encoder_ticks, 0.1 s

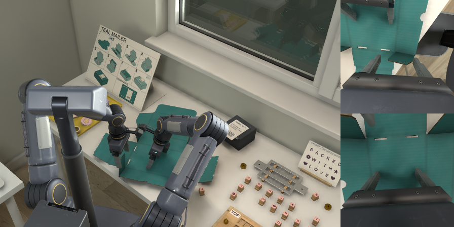R joints 5 52 26 94 -34 43 -53, 490 -30 17, -1 31 -95, 100 2 0, 94. L joints -1 36 26 109 -39 53 -37, 409 71 76, -1 -7 -100, -100 -2 2, 86. Torso joints 405. Base. Camera -648 -436 1343, 72 21 -66, 28 -96 0
2104,2639,2343,3121,1665,2534,1446,94,2040,2461,2349,3288,1607,2647,1627,86,405,0,0,2048

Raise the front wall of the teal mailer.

2105,2649,2339,3124,1658,2523,1442,97,2044,2474,2354,3226,1621,2691,1592,73,404,0,0,2048
